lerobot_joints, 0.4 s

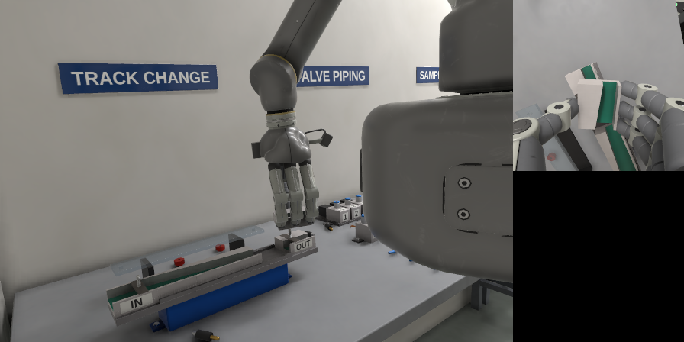R joints 72 43 42 120 -66 45 -132, 421 -288 152, -3 -5 -100, -62 78 -2, 50, tips 0 -38 175, 30 36 178, 0 36 178, -30 36 178. Torso joints 899. Base. Camera 111 346 361, 51 -84 -17, -86 -51 -7
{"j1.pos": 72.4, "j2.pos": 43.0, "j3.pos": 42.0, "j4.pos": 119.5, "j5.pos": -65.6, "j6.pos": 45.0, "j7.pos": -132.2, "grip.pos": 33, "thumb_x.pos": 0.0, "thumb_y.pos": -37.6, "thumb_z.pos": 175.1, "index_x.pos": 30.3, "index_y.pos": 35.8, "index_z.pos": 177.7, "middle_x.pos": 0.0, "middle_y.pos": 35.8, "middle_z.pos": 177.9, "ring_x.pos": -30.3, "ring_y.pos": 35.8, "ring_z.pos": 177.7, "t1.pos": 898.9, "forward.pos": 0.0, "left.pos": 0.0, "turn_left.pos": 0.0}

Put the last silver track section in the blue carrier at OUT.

{"j1.pos": 66.4, "j2.pos": 46.9, "j3.pos": 42.5, "j4.pos": 117.9, "j5.pos": -71.0, "j6.pos": 46.0, "j7.pos": -146.5, "grip.pos": 23, "thumb_x.pos": 0.0, "thumb_y.pos": -14.0, "thumb_z.pos": 168.1, "index_x.pos": 30.3, "index_y.pos": 21.9, "index_z.pos": 174.6, "middle_x.pos": 0.0, "middle_y.pos": 21.3, "middle_z.pos": 174.8, "ring_x.pos": -30.3, "ring_y.pos": 22.8, "ring_z.pos": 174.7, "t1.pos": 899.0, "forward.pos": 0.0, "left.pos": 0.0, "turn_left.pos": 0.0}
